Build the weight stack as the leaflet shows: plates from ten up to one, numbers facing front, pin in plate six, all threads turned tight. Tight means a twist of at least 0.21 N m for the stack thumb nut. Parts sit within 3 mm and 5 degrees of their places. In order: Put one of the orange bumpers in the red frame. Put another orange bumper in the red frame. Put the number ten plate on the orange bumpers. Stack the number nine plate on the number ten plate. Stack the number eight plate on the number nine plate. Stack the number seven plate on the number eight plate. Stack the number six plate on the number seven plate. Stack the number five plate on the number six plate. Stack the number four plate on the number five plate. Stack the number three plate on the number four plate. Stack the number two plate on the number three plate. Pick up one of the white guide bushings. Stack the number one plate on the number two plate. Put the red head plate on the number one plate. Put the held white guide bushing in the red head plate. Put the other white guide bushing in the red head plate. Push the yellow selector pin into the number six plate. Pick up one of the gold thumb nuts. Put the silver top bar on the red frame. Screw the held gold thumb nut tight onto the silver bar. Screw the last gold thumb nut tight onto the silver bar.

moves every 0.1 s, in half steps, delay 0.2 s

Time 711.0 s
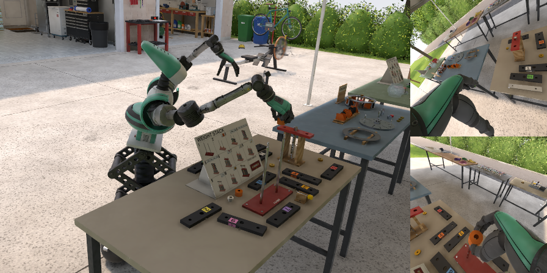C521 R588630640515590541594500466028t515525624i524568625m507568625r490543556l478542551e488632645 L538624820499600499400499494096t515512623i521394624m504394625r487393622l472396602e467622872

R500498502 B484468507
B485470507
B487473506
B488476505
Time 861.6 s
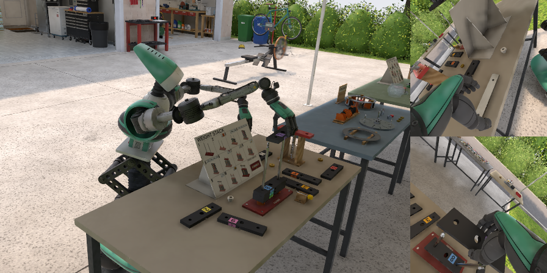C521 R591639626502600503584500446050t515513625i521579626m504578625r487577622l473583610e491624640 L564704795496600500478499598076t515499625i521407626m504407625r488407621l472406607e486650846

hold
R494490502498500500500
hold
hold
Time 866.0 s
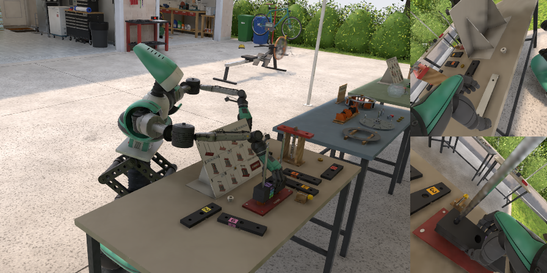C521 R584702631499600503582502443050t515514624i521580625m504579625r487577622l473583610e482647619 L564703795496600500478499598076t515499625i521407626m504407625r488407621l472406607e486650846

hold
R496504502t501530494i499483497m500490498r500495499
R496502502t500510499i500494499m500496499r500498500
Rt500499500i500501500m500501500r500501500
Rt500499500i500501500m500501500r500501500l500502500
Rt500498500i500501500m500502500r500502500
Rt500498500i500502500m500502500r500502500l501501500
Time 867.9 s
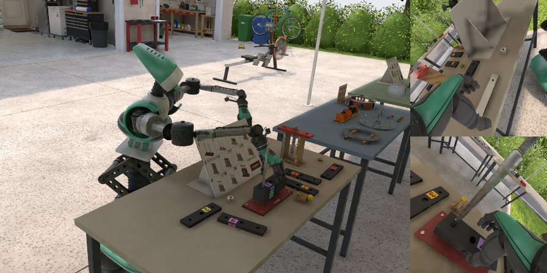C521 R584692631499600503582503443073t515503625i521590626m504591626r487591622l472593608e481644619 L564703795496600500478499598076t515499625i521407626m504407625r488407621l472406607e486651846

R489374509500494500500e497456512
R477378516498488500500e488460505
R466382524498480500500e480460499
R452390533498472500500e471462490
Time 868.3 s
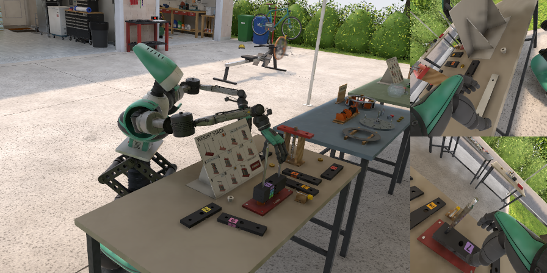C521 R583668632499600503583502444073t515503625i521590626m504591626r487591622l472592608e481635622 L564703795496600500478499598076t515499625i521407626m504407625r488407621l472406607e486650846

R439400540498466500500e465470483
R426414551498460498500e458480475
R420428556498454498500e454488471
R420440556498454498500
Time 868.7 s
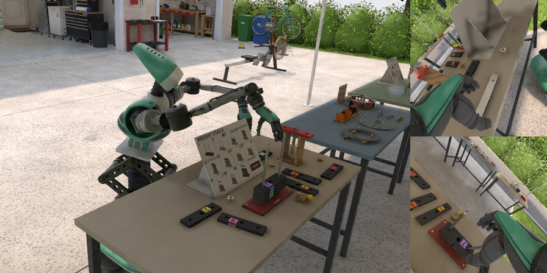C521 R574646638499600501592501460073t515503625i521590626m504591626r487591622l472592608e476627620 L564703795496600500478500598076t515499625i521407626m504407625r488407621l472406607e486650846

R424454551500456500500
R441470540500466500500
R460480527500476500500
R479490515
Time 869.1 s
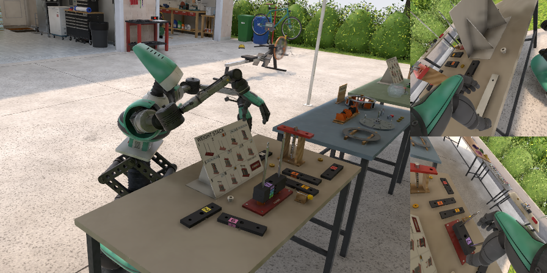C521 R558633649501600499600499490073t515503625i521590626m504591626r487591622l472592608e467626615 L564703795496600500478500598076t515499625i521407626m504407625r488407621l472406607e486650846

R492496505502496502500
hold
hold
hold
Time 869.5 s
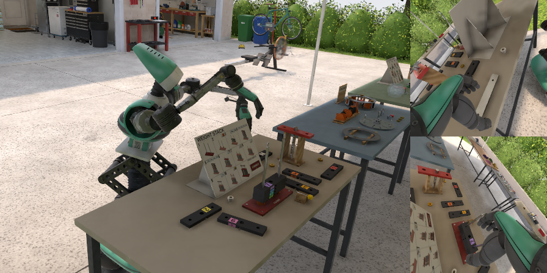C521 R552631653501600499600499501073t515503625i521590626m504591626r487591622l472592608e465626613 L564703795496600500478499598076t515499625i521407626m504407625r488407621l472406607e486650846

hold
R502500498
R504502498 L500500498
R504502498
hold
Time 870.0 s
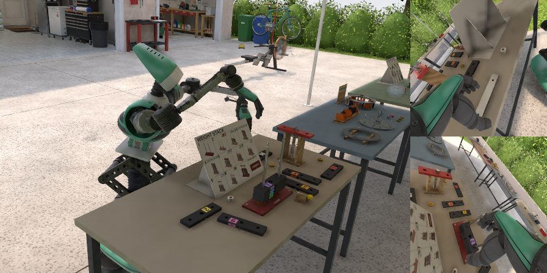C521 R553631652501600500600499501073t515503625i521590626m504591626r487591622l472592608e465626613 L564703795496600500478499598076t515499625i521407626m504407625r488407621l472406607e486650846

hold
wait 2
B498498500
B494494501
B490490501
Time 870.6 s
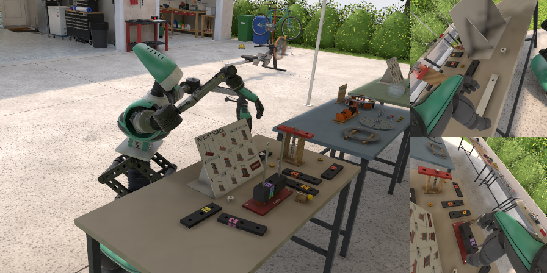C521 R553631652501600499600499501073t515503625i521590626m504591626r487591622l472592608e466626613 L564704795496600500478500598076t515499625i521407626m504407625r488407621l472406607e486650845

B487487501
B484483501
L500498500 B481480502
B477477503
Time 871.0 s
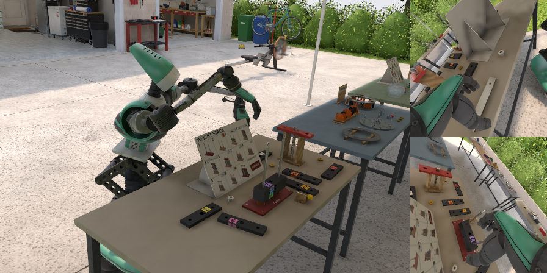C521 R548631649501600499600499501073t515503625i521590626m504591626r487591622l472592608e462626611 L559703792496600500478500597076t515499625i521407626m504407625r488407621l472406607e482650843

B474474503
B471471503
B469468503
B467465504
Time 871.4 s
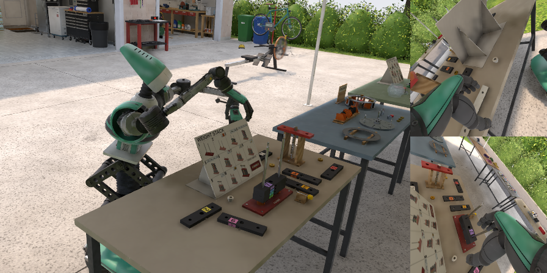C521 R538631643501600499600499502073t515503625i521590626m504591626r487591622l472592608e453626604 L548704785496600499477500597076t515499625i521407626m504407625r488407621l472406607e471650836

B464462504
B462461504
B460459504
B458457505
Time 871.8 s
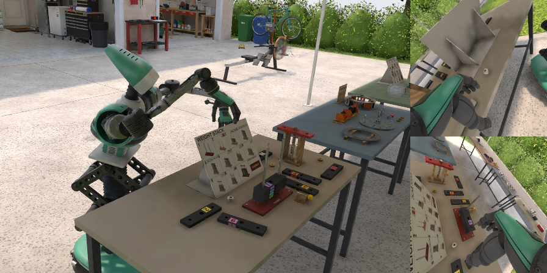C521 R523631632501600499600499503073t515503625i521590626m504591626r487591622l472592608e438626592 L531704774496600499476499597076t515499625i521407626m504407625r488407621l472406607e454650825

B456455505
B455454505
B455454504
B454453505
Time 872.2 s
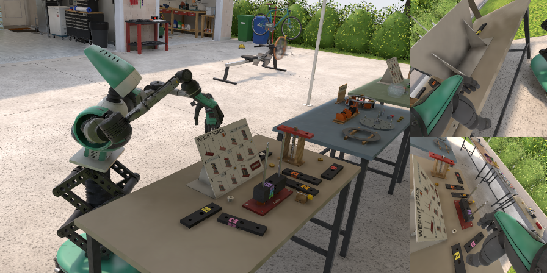C521 R504631619501600499600499505073t515503625i521590626m504591626r487591622l472592608e420626579 L510703761496600499475500597076t515499625i521407626m504407625r488407621l472406607e433650811

B454452505
B454452505
B454453504
B454453505
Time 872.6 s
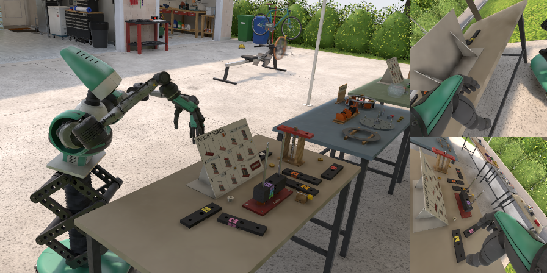C521 R481631602501600500600499506073t515503625i521590626m504591626r487591622l472592608e396626559 L485703744496600499473500596076t515499625i521407626m504407625r488407621l472406607e405650791

B455453505
B456454505
B457456504
B458457504
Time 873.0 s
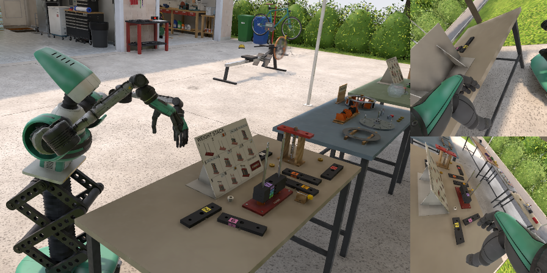C521 R464631589501600500600499507073t515503625i521590626m504591626r487591622l472592608e382626547 L466703731496600499472500596076t515499625i521407626m504407625r488407621l472406607e388650779

B460459504
B462461504
L500500500 B464463504
B466466504
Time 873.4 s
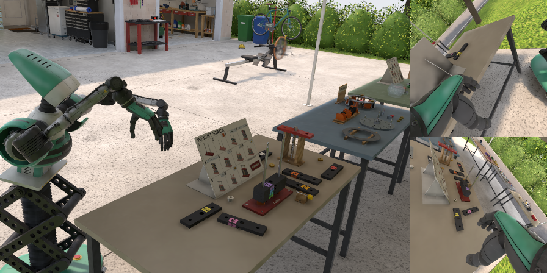C521 R444631573501600500600499509073t515503625i521590626m504591626r487591622l472592608e360626528 L445703716496600499471499596076t515499625i521407626m504407625r488407621l472406607e363650761

B469468504
B472471503
B475474502
B478478502
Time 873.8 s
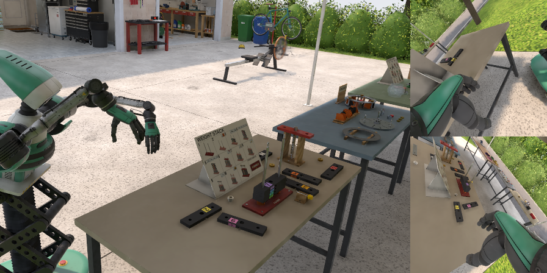C521 R432631564501600500600499510073t515503625i521590626m504591626r487591622l472592608e350626519 L431703707496600499470499595076t515499625i521407626m504407625r488407621l472406607e351650752

B481481502
B485484502
B488487501
B491491501
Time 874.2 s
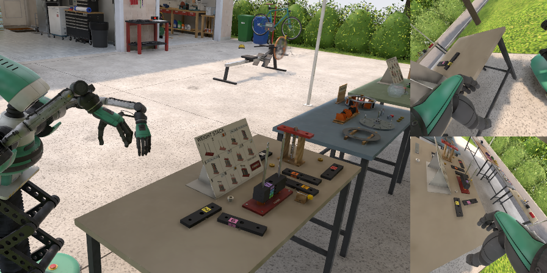C521 R423631557501600500599499510073t515503625i521590626m504591626r487591622l472592608e341626511 L421703699496600499469499595076t515499625i521407626m504407625r488407621l472406607e340650744

B494494501
hold
B500498501
B500496502
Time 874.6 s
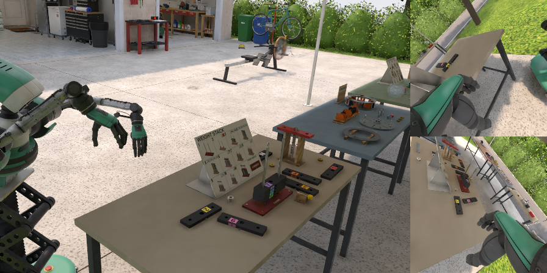C521 R420631554501600500599499510073t515503625i521590626m504591626r487591622l472592608e337626507 L418703696496600499469499595076t515499625i521407626m504407625r488407621l472406607e335650740

B500492505
B500488507
B500485509
B500482510
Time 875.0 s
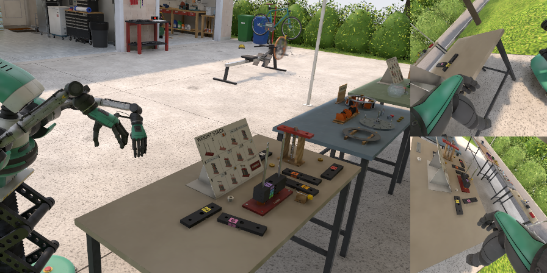C521 R420631553501600499599499512073t515503625i521590626m504591626r487591622l472592608e338626505 L417703696496600499468500595076t515499625i521407626m504407625r488407621l472406607e334650738

B500479512
B500476514
B500472516
B500469518
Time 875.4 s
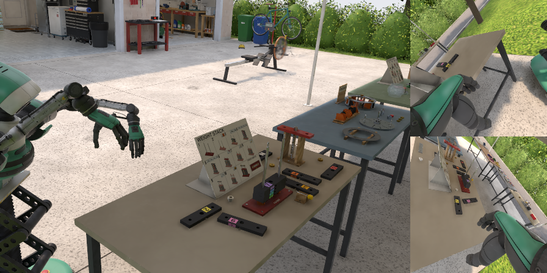C521 R422631550501600500599499514073t515503625i521590626m504591626r487591622l472592608e340626501 L414704692496600499465500594076t515499625i521407626m504407625r488407621l472406607e330650733

B500466520
B501464521
B501461523
B501459524
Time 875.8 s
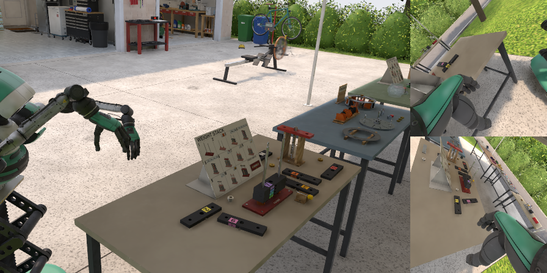C521 R425631543501600500598499520073t515503625i521590626m504591626r487591622l472592608e346626488 L408703685496600499460500592076t515499625i521407626m504407625r488407621l472406607e322650720

B500456526
B500453527
B501450529
B501447531
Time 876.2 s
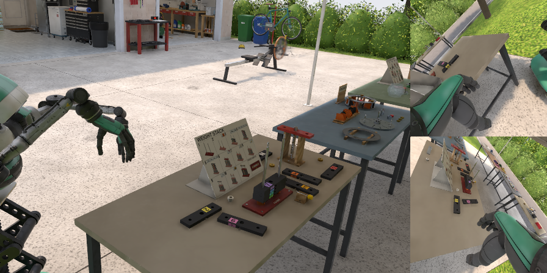C521 R428631537501600500596499526073t515503625i521590626m504591626r487591622l472592608e353626479 L403704678496600498454500589076t515499625i521407626m504407625r488407621l472406607e316650709

B501445532
B501443533
B501441534
B501439536
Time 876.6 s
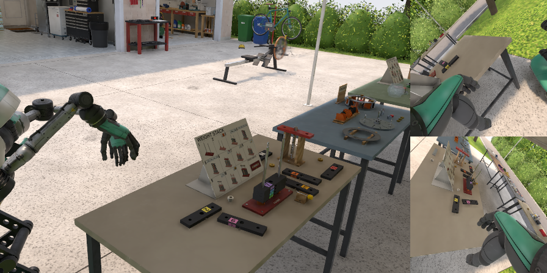C521 R434631528501600500594499535073t515503625i521590626m504591626r487591622l472592608e363626464 L397703666496600498447500584076t515499625i521407626m504407625r488407621l472406607e307650690

B501437537
B502435538
B502434539
B502432540
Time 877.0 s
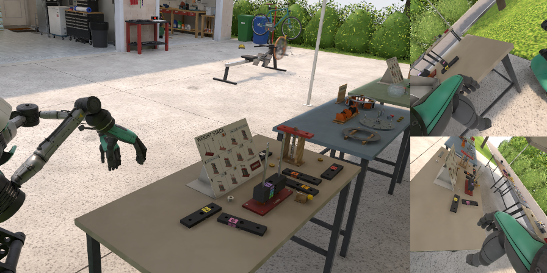C521 R441631519501600500590499544073t515503625i521590626m504591626r487591622l472592608e377626448 L390703652497600498438500579076t515499625i521407626m504407625r488407621l472406607e299650668

B502431540
B502429541
B502428542
B502427543
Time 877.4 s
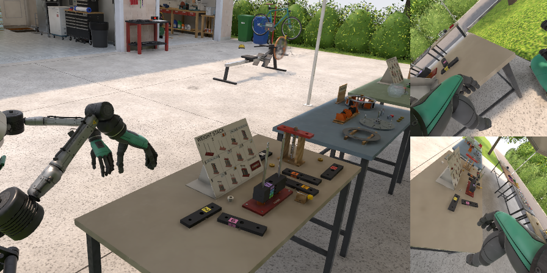C521 R451631510501600500584499554073t515503625i521590626m504591626r487591622l472592608e395626432 L385703636497600497430500571076t515499625i521407626m504407625r488407621l472406607e292650641

B502426543
B502425543
B502424544
B502424545
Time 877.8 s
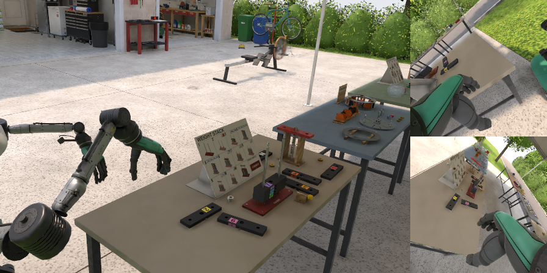C521 R463631500501600500576499565073t515503625i521590626m504591626r487591622l472592608e421626414 L381703616497600497421500561076t515499625i521407626m504407625r488407621l472406607e288650605

B503424545
B503424544
B502423544
B502423545
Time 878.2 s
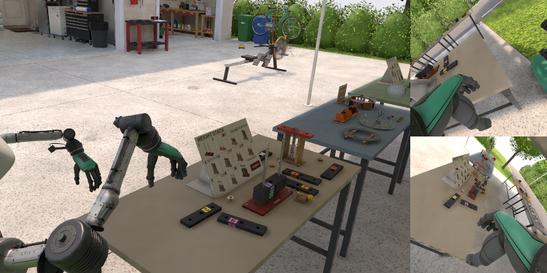C521 R474631493501600500568499573073t515503625i521590626m504591626r487591622l472592608e439626405 L380703599498600497414500552076t515499625i521407626m504407625r488407621l472406607e289650582

B502424545
B502424545
B502425544
B503425544
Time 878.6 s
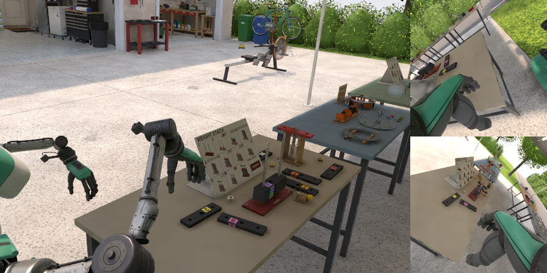C521 R488631487501600501559499581073t515503625i521590626m504591626r487591622l472592608e464626395 L381703580498600497409499540076t515499625i521407626m504407625r488407621l472406607e292650552

B503426543
B502426543
B501427542
B501429542
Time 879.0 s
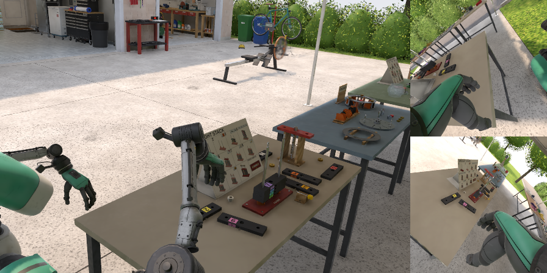C521 R504631482501600501547499588073t515503625i521590626m504591626r487591622l472592608e497626387 L385703560498600496404500527076t515499625i521407626m504407625r488407621l472406607e302650516

B502430541
B502432540
B502433539
B502435538
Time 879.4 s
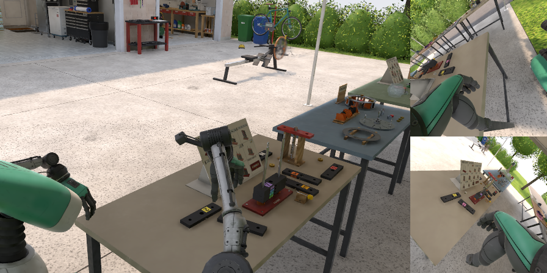C521 R516631480501600501537499593073t515503625i521590626m504591626r487591622l472592608e515626385 L389703545499600496402500517076t515499625i521407626m504407625r488407621l472406607e310650496

B502436537
B501438536
B501440535
B501442534
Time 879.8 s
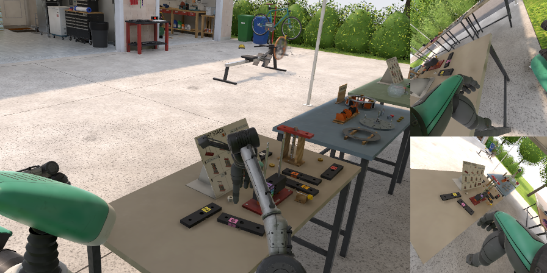C521 R529631480501600501527499596073t515503625i521590626m504591626r487591622l472592608e538626385 L395703531499600496400500507076t515499625i521407626m504407625r488407621l472406607e323650473

B501445532
B501447531
B501450529
B501452528
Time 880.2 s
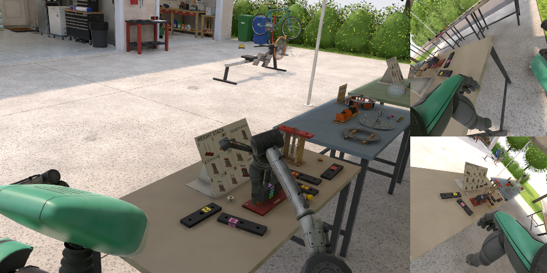C521 R540631480501600501518499598073t515503625i521590626m504591626r487591622l472592608e559626387 L402703518500600496400499497076t515499625i521407626m504407625r488407621l472406607e336650453

B500454527
B500457525
B500460523
B501463521
